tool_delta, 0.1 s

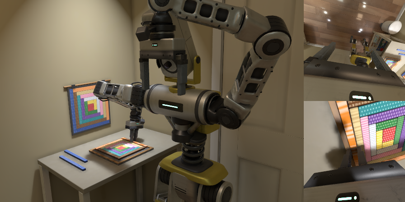R -132 598 1540, -12 98 -13, -67 -18 -72, 19. L 24 118 660, 0 100 0, -72 0 69, 110. Base. Camera 628, -1 22 97, 100 3 0

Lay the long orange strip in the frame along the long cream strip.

R500499500499500500481 L501500500 B500500500
